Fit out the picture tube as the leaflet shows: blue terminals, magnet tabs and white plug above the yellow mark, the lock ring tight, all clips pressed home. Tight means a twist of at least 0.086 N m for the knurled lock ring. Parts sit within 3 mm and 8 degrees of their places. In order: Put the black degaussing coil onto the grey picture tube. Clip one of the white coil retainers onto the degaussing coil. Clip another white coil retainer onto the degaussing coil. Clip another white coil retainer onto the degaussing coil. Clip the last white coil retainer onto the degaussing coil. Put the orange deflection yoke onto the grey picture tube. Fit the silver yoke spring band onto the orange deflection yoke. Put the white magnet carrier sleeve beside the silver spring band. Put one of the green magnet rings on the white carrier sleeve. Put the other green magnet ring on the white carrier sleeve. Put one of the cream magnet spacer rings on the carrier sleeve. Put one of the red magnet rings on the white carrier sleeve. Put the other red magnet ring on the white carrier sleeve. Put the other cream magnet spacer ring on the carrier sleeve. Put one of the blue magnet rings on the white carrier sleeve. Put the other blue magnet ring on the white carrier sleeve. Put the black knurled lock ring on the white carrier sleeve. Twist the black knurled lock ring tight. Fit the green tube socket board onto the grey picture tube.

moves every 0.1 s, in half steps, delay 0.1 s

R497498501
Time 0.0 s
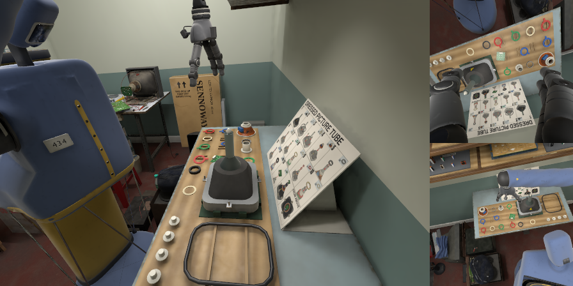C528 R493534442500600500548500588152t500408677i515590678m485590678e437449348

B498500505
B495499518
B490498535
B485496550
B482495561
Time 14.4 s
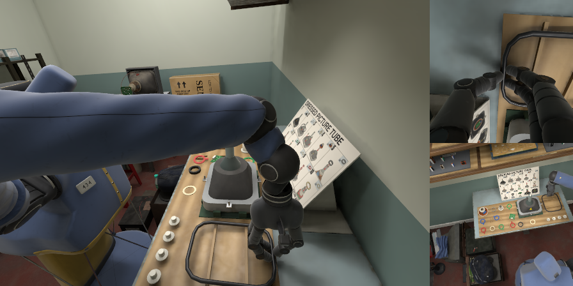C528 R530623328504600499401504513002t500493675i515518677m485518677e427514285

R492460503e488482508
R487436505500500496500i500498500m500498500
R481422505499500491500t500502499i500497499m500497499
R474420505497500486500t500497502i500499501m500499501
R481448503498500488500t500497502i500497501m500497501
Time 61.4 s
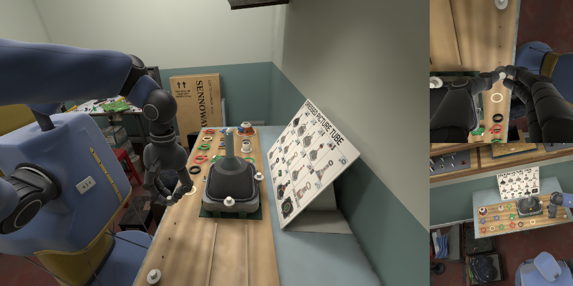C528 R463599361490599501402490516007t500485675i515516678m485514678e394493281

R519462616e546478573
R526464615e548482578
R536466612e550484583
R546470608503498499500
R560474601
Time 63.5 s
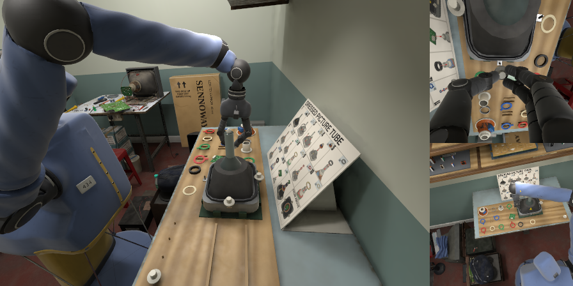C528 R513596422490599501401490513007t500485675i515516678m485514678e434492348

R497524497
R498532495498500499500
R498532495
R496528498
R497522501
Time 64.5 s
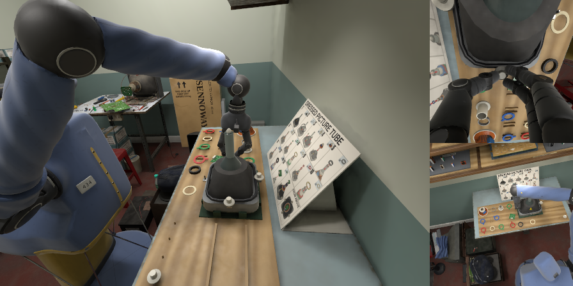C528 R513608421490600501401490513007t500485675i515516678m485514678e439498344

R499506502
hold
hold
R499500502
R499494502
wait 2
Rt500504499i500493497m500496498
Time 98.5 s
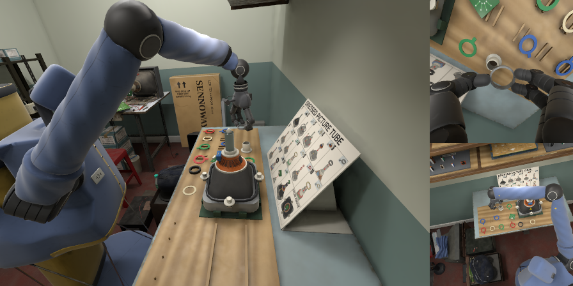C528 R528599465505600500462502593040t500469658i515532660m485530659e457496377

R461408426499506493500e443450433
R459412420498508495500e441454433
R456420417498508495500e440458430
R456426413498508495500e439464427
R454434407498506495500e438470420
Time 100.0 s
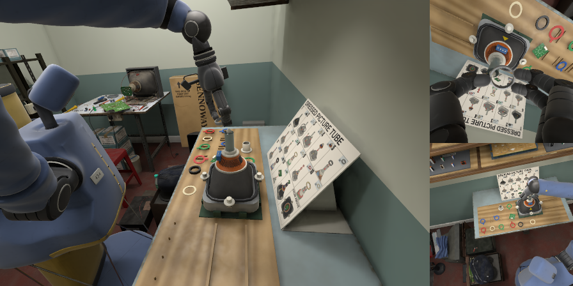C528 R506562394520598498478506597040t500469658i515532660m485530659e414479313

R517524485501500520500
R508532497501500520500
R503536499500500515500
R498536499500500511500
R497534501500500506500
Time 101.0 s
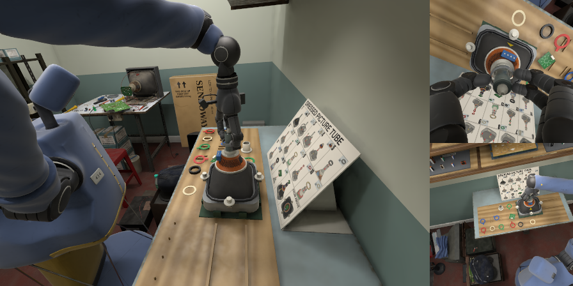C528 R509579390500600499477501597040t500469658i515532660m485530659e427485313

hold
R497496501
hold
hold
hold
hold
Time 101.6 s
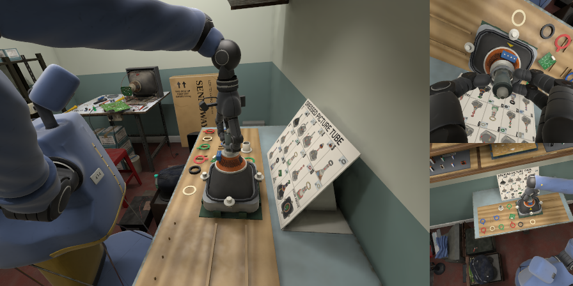C528 R509581390500600500477500597040t500469658i515532660m485530659e428486313

R497504501501500503500
R497512501503500503500
R500516500503500503500
R500514500
R497514503
R497514503
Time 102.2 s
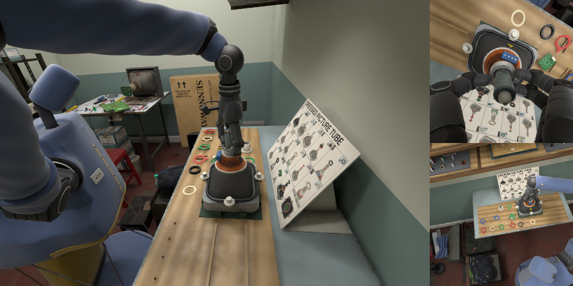C528 R510584390498600501477498597040t500469658i515532660m485530659e430488311

R497512501
R497510501
R497506501
hold
hold
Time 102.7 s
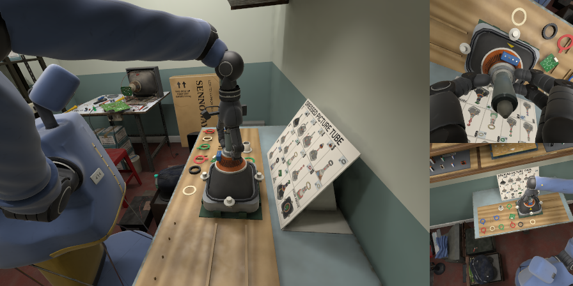C528 R509587390498600501477498597040t500469658i515532660m485530659e432489310

R497494501
R497490501
hold
hold
Rt500504500i500495498m500497500
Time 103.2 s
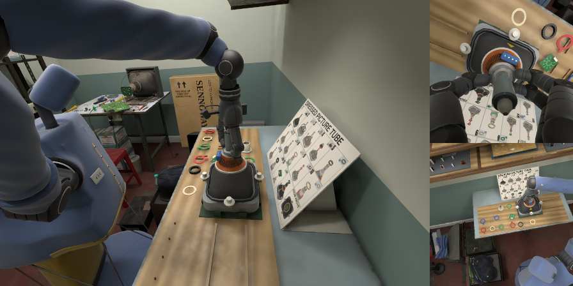C528 R509586390498600501477498597039t500469658i515531660m485530659e432489310

hold
Rt500503500i500497499m500498500
Rt500501499i500499499m500499499
R497500501t500499499i500501500m500501499
Rt500497499i500502500m500503499
Rt500496500i500504502m500504500
Rt500496501i500504503m500504502
Rt500498501
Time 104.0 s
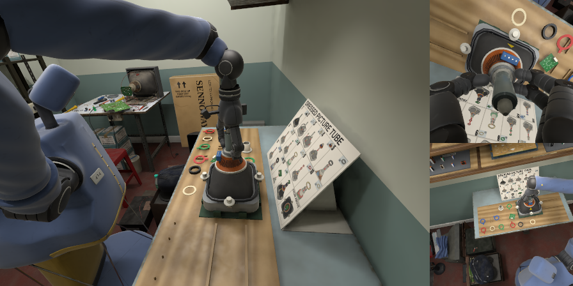C528 R509587390498600501477498597043t500467657i515533660m485532659e432489310

Ri500499498m500501500
R498482504i500498498
R497470503e488488513
R485468500
R472476495
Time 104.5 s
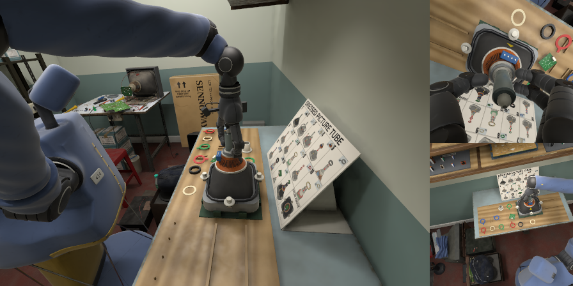C528 R509584390498600502477498597047t500465658i515534660m485534660e430488311

R453484494
R440488499
R440494521
R448498548e498494510
R456506579e516490535
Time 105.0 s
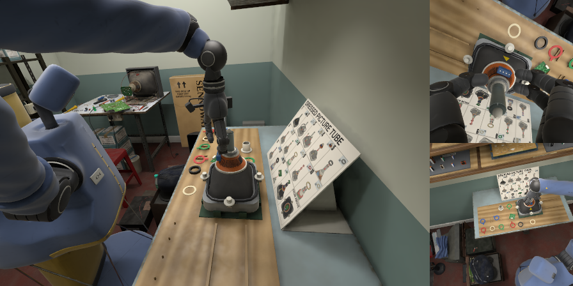C528 R498580391498600502477498597047t500465659i515534660m485534660e424487306

R458510602e530492549
R465516611500500500500e539498557
R477518614e546500567
R501522613e554504579
R526528610e561510588
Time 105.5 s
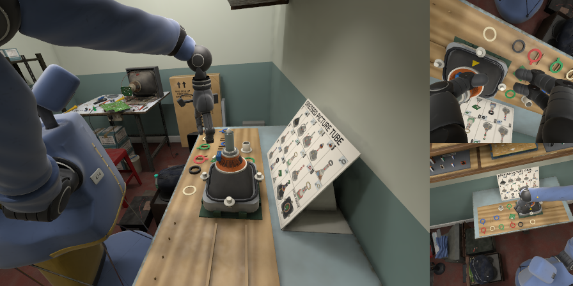C528 R489584416499600500477500597047t500465659i515534660m485534660e431484320

R551534601
R569536591501500498500
R580536578
R587536573e556528586
R592536566e550530583
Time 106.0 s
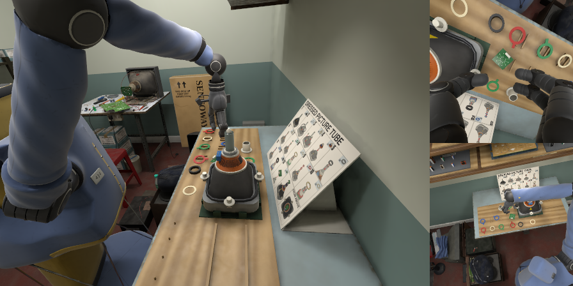C528 R503593441498600499477500597047t500465659i515534660m485534660e446487346

R591538561502500496500e549536581
R585542557e549540574
R576546551e547542569
R562552543e543544554
R548554531
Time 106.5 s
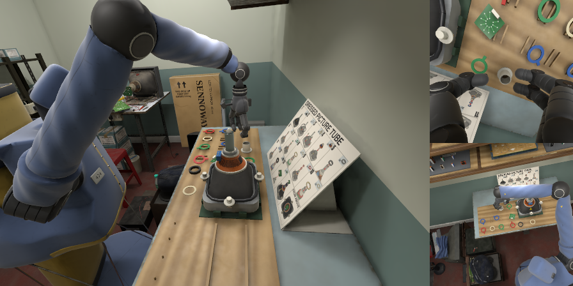C528 R525604456498600499477500597047t500465659i515534660m485534660e458496368

R528546516
R510532506
R501516503
hold
hold
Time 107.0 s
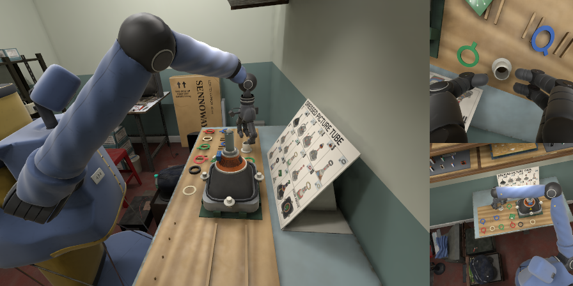C528 R532615461499600500477500597047t500465659i515534660m485534660e464503373

hold
hold
R496508500
R494522500
R494532498
R496534498501500498500
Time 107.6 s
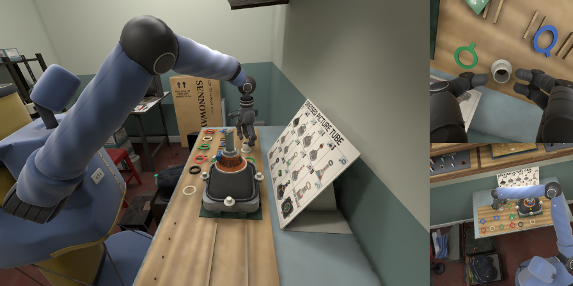C528 R532618460499600500477500597047t500465659i515534660m485534660e465504372

R497534501
R497532501e514516503
R497522501e510512506
R497512501
hold
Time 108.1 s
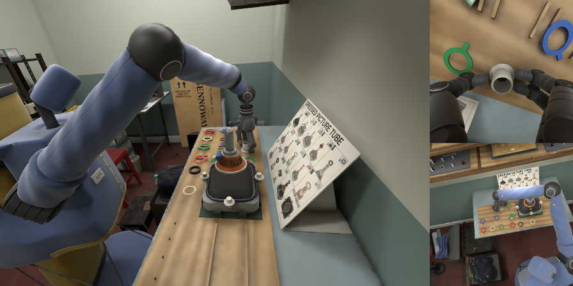C528 R531626460500600500477500597047t500465659i515534660m485534660e468507371

hold
hold
Rt500503500i500495499m500496500
Rt500504500m500495500
Ri500495500
R497498501t500506500i500495500m500495500
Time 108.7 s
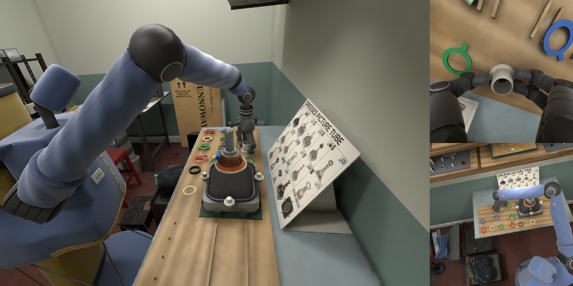C528 R531627460500600500477500597042t500467658i515531660m485531660e469508371

Ri500495500m500495500
Ri500495500
Rt500503500i500495500m500495500
Rt500498500i500500501m500495500
Rt500499500i500499500m500501500
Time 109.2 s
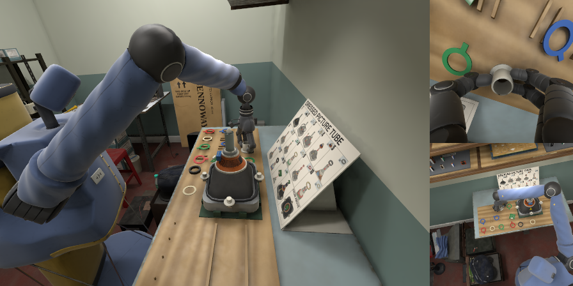C528 R531627460500600500477500597030t500472659i515524660m485525660e469508371

Rt500502499i500498499m500499500
Rt500505498i500496498m500498499
Rt500503499i500498499m500498499
Rt500503499i500498499m500498499
Ri500497499m500497499
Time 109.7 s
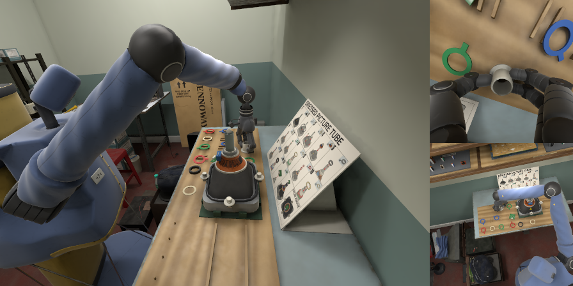C528 R531627460500600500477500597029t500473658i515523660m485524660e469508371

hold
Rt500505498i500495498m500495498
Rt500506498
hold
hold
R499482502i500494498m500495498
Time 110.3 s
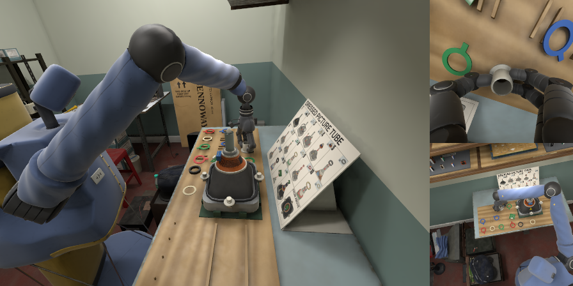C528 R531627460500600500477500597028t500473658i515523660m485524660e469508371

R497462501t500506498
R493442495
R488432487499502497500
R479424467498502495500m500494498e461456475
R467420450499500493500e452448454
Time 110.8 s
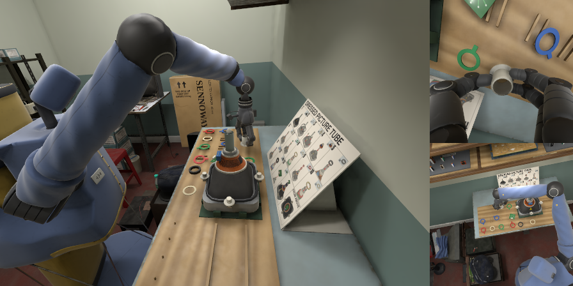C528 R530615458501600500478500598028t500473658i515523660m485524660e465503369

R455418432499500493500e445446434
R451418424497500492500t500507497
R450420421498500490500
R450422421498500490500e449470414
R448420420497500492500e457482411
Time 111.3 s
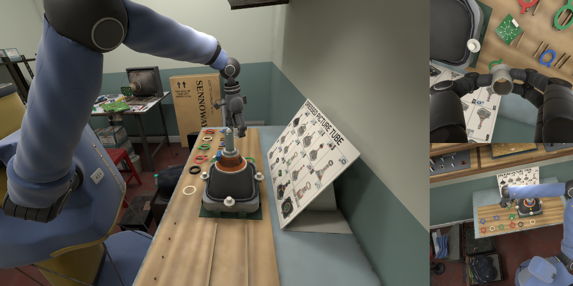C528 R519594439510599499478503597027t500474658i515523660m485524660e449489351

R448420420497500492500e447480418
R450420421497500492500e434472425
R448420420497500492500e425472430
R450420421497500492500e423474434
R455424421497500492500e425480436
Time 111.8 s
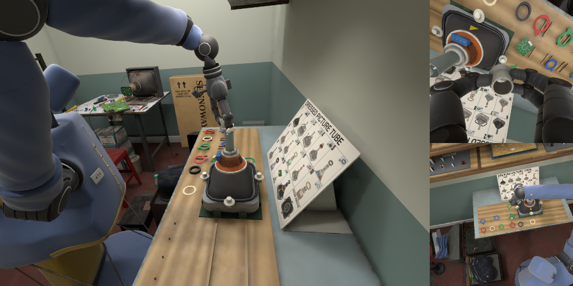C528 R506574418519598499478506597027t500474658i515523660m485524660e432482327

R471436419496500494500e437488442
R490452418e453498450
R513470425498502504500e477504462
R525484435e494508474
R525494454498500504500e502508486
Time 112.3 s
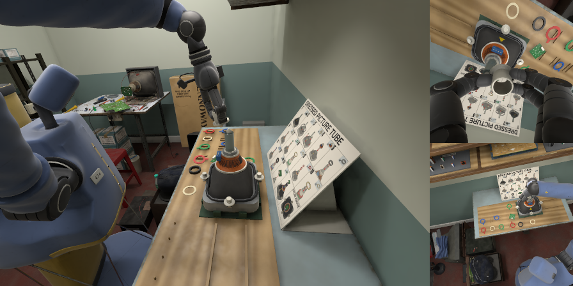C528 R503561397521598498478506597027t500474658i515523660m485524660e417480312

R516498472498500504500e505506493
R507498488
hold
hold
hold
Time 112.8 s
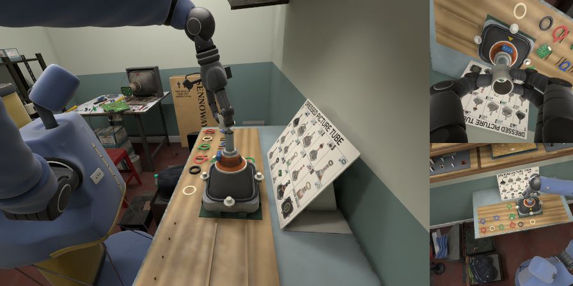C528 R507561391519598498478506597027t500474658i515523660m485524660e417481310

hold
R502502501501500507500
R507508499506500518500
R512514498507500525500
R510518498507500525500
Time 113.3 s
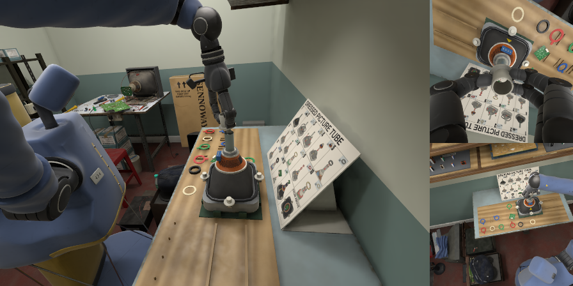C528 R508562391511599500478502597027t500474658i515523660m485524660e420482311

R504516500506500518500t500506498i500493497m500493497
R500516500502500510500
R496514500
R497512503499502502500
R497506501
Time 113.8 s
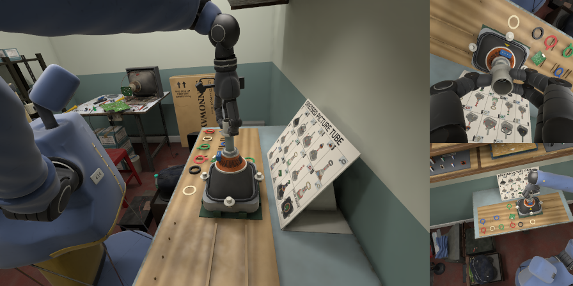C528 R509568390500600503478497597027t500474658i515523660m485524660e426485312

R499502502499500502500
hold
hold
R497512501e504508491
R497526501e509514482
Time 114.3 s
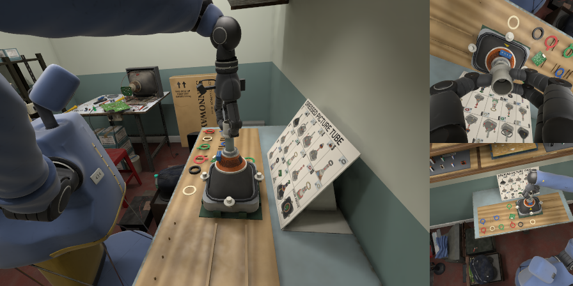C528 R509569390499600503478497598027t500474658i515523660m485524660e427485312

R497536501e515520478
R497538501e518522477
R497538501e517524479
R497536501e517522481
R499528502e513518484
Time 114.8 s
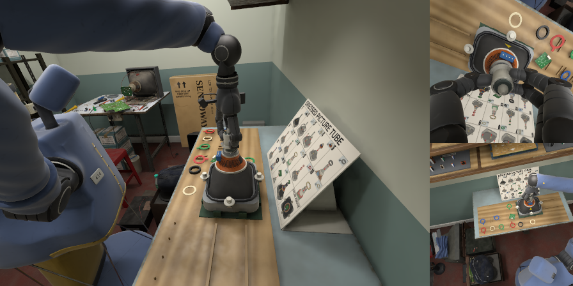C528 R509579390499600503478497598027t500474658i515523660m485524660e430489309

R497516501e510512487
R497506501e506508492
R497502501e503506493
Re502504494
R499500502500500500500
hold
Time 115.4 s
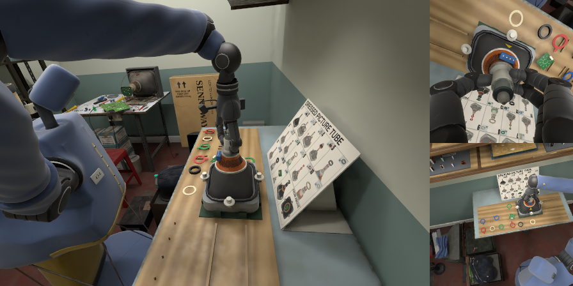C528 R509582390499600503478496598027t500474658i515523660m485523660e432491307

R498496499
R498492499
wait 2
R499494502t500503499i500496498m500496498
R499496502t500500499i500499500m500499500
Rt500498500i500502500m500502500
Rt500497500i500503500m500503500
Rt500496500i500504500m500504500
Rt500493500i500509499m500508499
Rt500493502i500510501m500509501
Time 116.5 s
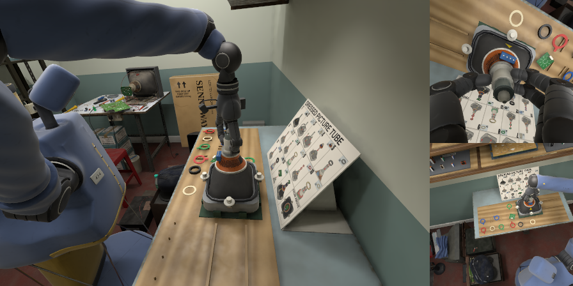C528 R509582390499600503478497598034t500470658i515526661m485527660e432491307

hold
hold
R496488500i500501500
R491478501
R477476497
